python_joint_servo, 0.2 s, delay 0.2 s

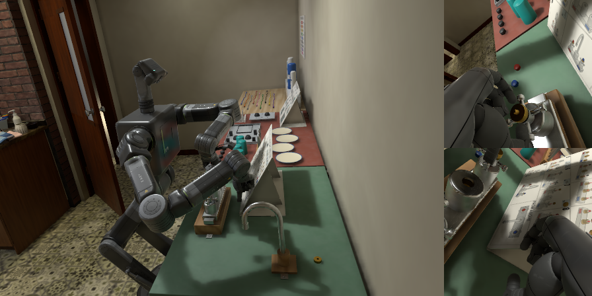R joints 53 51 -42 103 98 -85 -49, 420 -202 125, 0 0 -100, -2 100 0, 23, tips 16 21 107, 16 73 108, 6 44 74, -10 40 66, -21 39 60. L joints 97 -9 -98 96 -71 115 26, 287 -39 136, 1 0 -100, 18 -98 0, 19, tips 17 -23 106, 17 -70 108, 6 -44 74, -10 -40 64, -22 -39 59. Torso joints 296. Base. Camera 609 -1231 747, -21 91 -36, 98 19 -11
right.servo_j([0.923, 0.891, -0.741, 1.799, 1.710, -1.481, -0.854])
right.gripper.move(0.023)
right.move_thumb(0.016, 0.021, 0.107)
right.move_index(0.016, 0.073, 0.108)
right.move_middle(0.006, 0.044, 0.074)
right.move_ring(-0.010, 0.040, 0.066)
right.move_little(-0.021, 0.039, 0.060)
left.servo_j([1.687, -0.153, -1.710, 1.671, -1.241, 2.001, 0.460])
left.gripper.move(0.019)
left.move_thumb(0.017, -0.023, 0.106)
left.move_index(0.017, -0.070, 0.108)
left.move_middle(0.006, -0.044, 0.074)
left.move_ring(-0.010, -0.040, 0.064)
left.move_little(-0.022, -0.039, 0.059)
torso.move(0.296)
base.move(0.000, 0.000, 0.000)

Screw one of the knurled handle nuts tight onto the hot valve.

right.servo_j([0.923, 0.892, -0.740, 1.801, 1.711, -1.481, -0.854])
right.move_thumb(0.016, 0.020, 0.107)
right.move_index(0.017, 0.073, 0.107)
right.move_middle(0.007, 0.044, 0.074)
right.move_ring(-0.010, 0.040, 0.067)
left.servo_j([1.655, -0.017, -1.696, 1.550, -0.962, 1.767, 1.070])
left.move_ring(-0.010, -0.040, 0.066)
left.move_little(-0.021, -0.039, 0.059)
